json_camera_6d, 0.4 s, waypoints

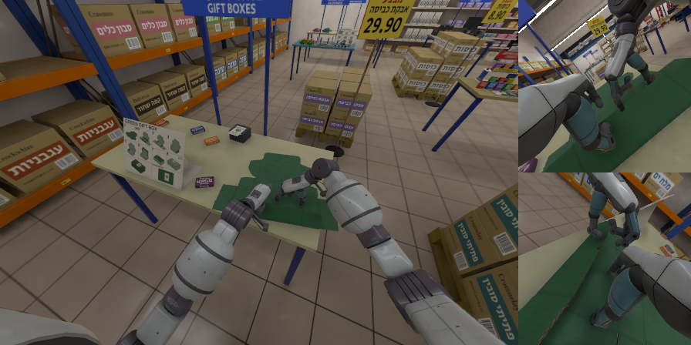R 149 139 850, 1 70 72, -98 -13 14, 66, tips 22 0 153, 19 119 154, 9 54 92. L 28 131 803, 17 38 91, -38 88 -29, 24, tips 25 -27 133, 25 -89 135, 9 -54 93. Base. Head 8 45. Camera 1498, 0 -71 -70
{"right": {"position": [0.149, 0.139, 0.850], "rotation": [-0.194, 0.704, -0.683, -0.981, -0.133, 0.141], "gripper": 0.066, "thumb": [0.022, 0.000, 0.153], "index": [0.019, 0.119, 0.154], "middle": [0.009, 0.054, 0.092]}, "left": {"position": [0.028, 0.131, 0.803], "rotation": [0.909, 0.295, -0.295, -0.380, 0.877, -0.293], "gripper": 0.024, "thumb": [0.025, -0.027, 0.133], "index": [0.025, -0.089, 0.135], "middle": [0.009, -0.054, 0.093]}, "base": [0.000, 0.000, 0.000], "head": [0.140, 0.785]}

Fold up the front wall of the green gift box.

{"right": {"position": [0.152, 0.155, 0.863], "rotation": [-0.189, 0.697, -0.691, -0.982, -0.131, 0.135], "gripper": 0.066, "thumb": [0.022, -0.001, 0.153], "index": [0.021, 0.116, 0.155], "middle": [0.009, 0.054, 0.091]}, "left": {"position": [0.036, 0.131, 0.846], "rotation": [0.909, 0.294, -0.296, -0.402, 0.809, -0.429], "gripper": 0.023, "thumb": [0.024, -0.028, 0.133], "index": [0.025, -0.089, 0.135], "middle": [0.008, -0.054, 0.093]}, "base": [0.000, 0.000, 0.000], "head": [0.140, 0.786]}
